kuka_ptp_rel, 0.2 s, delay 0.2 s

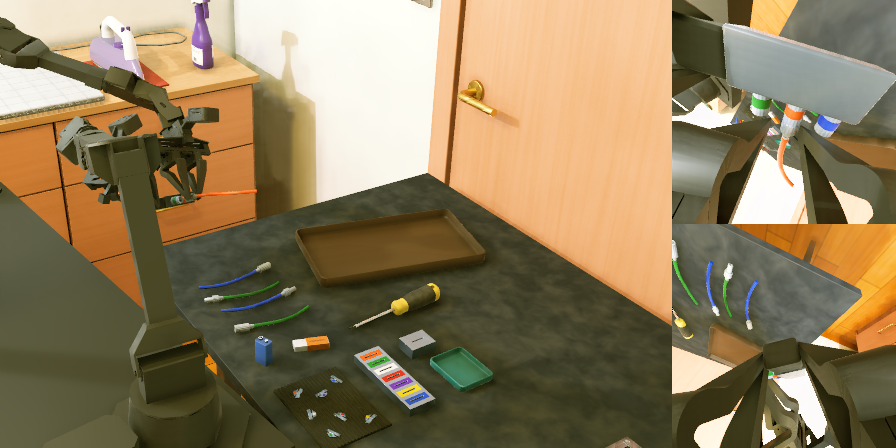R joints 78 24 82 -37 76 58, 277 -36 963, 57 -10 -81, -38 85 -37, 27. L joints 50 31 74 46 50 -41, 359 -55 964, -11 -72 -69, 90 23 -38, 27. Camera -416 -1369 1751, 57 66 -49, 76 -65 2

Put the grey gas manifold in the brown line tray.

R: GRIP(17.0)
L: PTP_REL {A1 -1.88, A2 -1.65, A3 -0.16, A4 -0.65, A5 2.17, A6 0.22}
